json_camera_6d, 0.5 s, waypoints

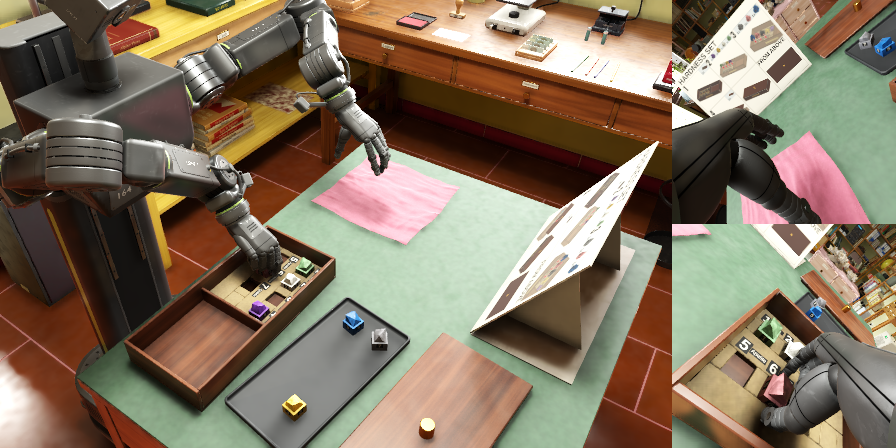R -137 82 1118, 0 76 65, 81 38 -45, 22, tips 12 15 104, 12 64 105, 5 37 60, -8 34 52, -18 34 47. L 44 -126 1175, 0 76 64, -82 -37 44, 81, tips 13 10 103, 18 -89 104, 3 -90 105, -11 -90 102, -24 -88 86. Base. Camera 1630, 0 -77 -64
{"right": {"position": [-0.137, 0.082, 1.118], "rotation": [0.585, -0.527, 0.617, 0.811, 0.376, -0.447], "gripper": 0.022, "thumb": [0.012, 0.015, 0.104], "index": [0.012, 0.064, 0.105], "middle": [0.005, 0.037, 0.060], "ring": [-0.008, 0.034, 0.052], "little": [-0.018, 0.034, 0.047]}, "left": {"position": [0.044, -0.126, 1.175], "rotation": [-0.570, 0.528, -0.629, -0.822, -0.368, 0.435], "gripper": 0.081, "thumb": [0.013, 0.010, 0.103], "index": [0.018, -0.089, 0.104], "middle": [0.003, -0.090, 0.105], "ring": [-0.011, -0.090, 0.102], "little": [-0.024, -0.088, 0.086]}, "base": [0.000, 0.000, 0.000]}

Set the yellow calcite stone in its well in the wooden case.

{"right": {"position": [-0.130, 0.057, 1.053], "rotation": [0.578, -0.526, 0.624, 0.816, 0.375, -0.439], "gripper": 0.023, "thumb": [0.012, 0.015, 0.104], "index": [0.012, 0.064, 0.105], "middle": [0.005, 0.037, 0.062], "ring": [-0.008, 0.034, 0.055], "little": [-0.018, 0.033, 0.049]}, "left": {"position": [0.044, -0.126, 1.175], "rotation": [-0.570, 0.529, -0.629, -0.822, -0.368, 0.436], "gripper": 0.081, "thumb": [0.013, 0.010, 0.103], "index": [0.018, -0.089, 0.104], "middle": [0.003, -0.090, 0.105], "ring": [-0.011, -0.090, 0.102], "little": [-0.024, -0.088, 0.086]}, "base": [0.000, 0.000, 0.000]}
